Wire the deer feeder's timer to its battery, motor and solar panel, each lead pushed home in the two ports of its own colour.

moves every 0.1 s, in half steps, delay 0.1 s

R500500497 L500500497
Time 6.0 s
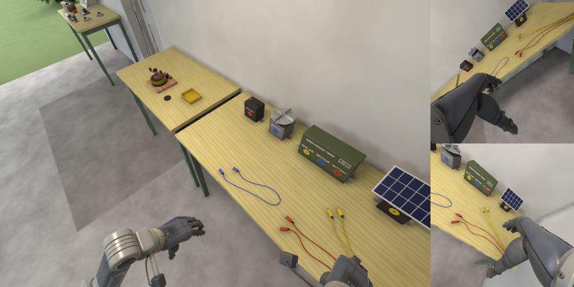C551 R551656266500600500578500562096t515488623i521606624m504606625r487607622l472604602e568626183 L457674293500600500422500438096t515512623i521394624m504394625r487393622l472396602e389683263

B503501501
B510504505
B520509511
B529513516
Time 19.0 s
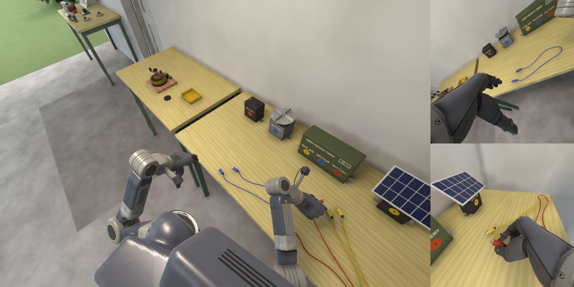C551 R580713336549579537560500420003t517535625i516560625m507545563r489543556l478542551e536708271 L452674356500600500440500420096t515512623i521394624m504394625r487393622l472396602e394683311

B509525500
B511530499
B513535499
B514540500
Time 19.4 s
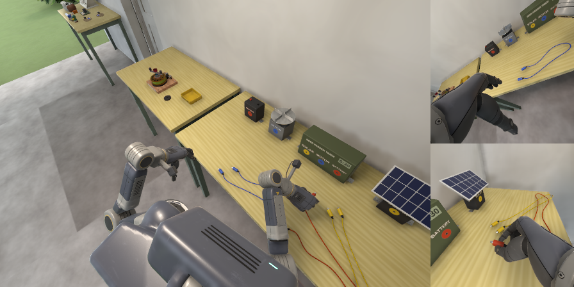C551 R574713345549579537560500420003t517535625i516560625m507545563r489543556l478542551e530708280 L446674366500600500440500420096t515512623i521394624m504394625r487393622l472396602e388683320

B515545500
B517549499
B519552499
B520555500
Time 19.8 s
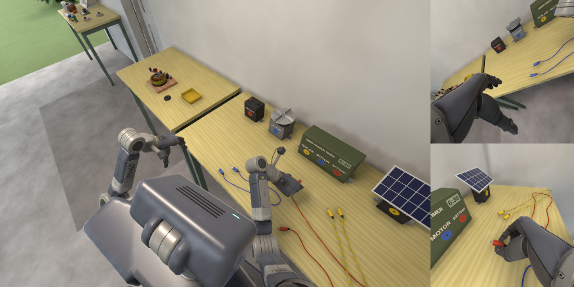C551 R563713362550579537559500420003t517535625i516560625m507545563r489543556l478542551e518708297 L435674383500600500440500420096t515512623i521394624m504394625r487393622l472396602e377683337

B520558500
B521560499
B522562499
B522563499
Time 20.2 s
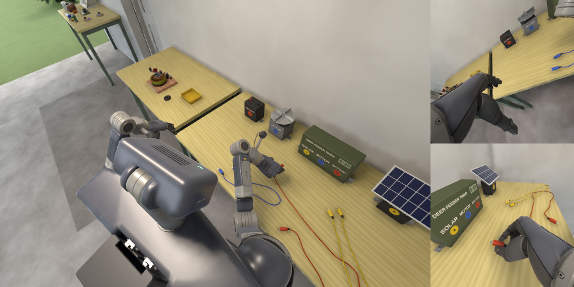C551 R548713385550579537559500420003t517535625i516560625m507545563r489543556l478542551e503708319 L420674406500600500439500420096t515512623i521394624m504394625r487393622l472396602e362683360

B522563499
B522563499
B522562500
B521560500
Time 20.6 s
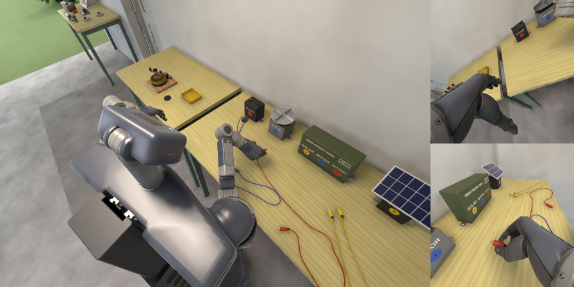C551 R532713410550579537559500419003t517535625i516560625m507545563r489543556l478542551e487708344 L404674431500600500439500421096t515512623i521394624m504394625r487393622l472396602e346683385

B520558499
B520556499
B519553500
B517549500
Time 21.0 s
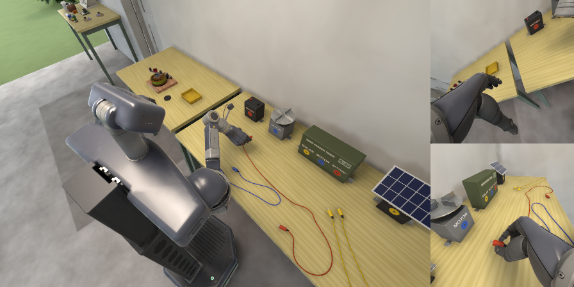C551 R517713433550579536559500419003t517535625i516560625m507545563r489543556l478542551e472708367 L389674454500600500439500421096t515512623i521394624m504394625r487393622l472396602e331683409

B515544499
B514540499
B513535500
B511530500
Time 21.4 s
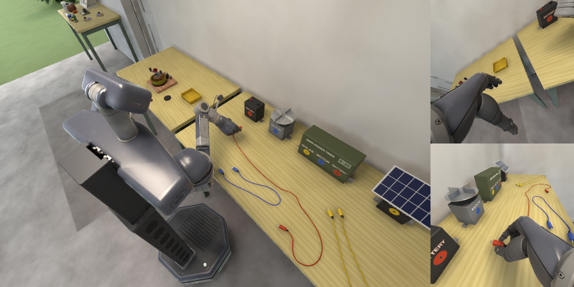C551 R505713450550579536559500419003t517535625i516560625m507545563r489543556l478542551e461708385 L378674472500600500439500421096t515512623i521394624m504394625r487393622l472396602e320683427

B508525500
B506519500
R501500494 B505512500
B503506500
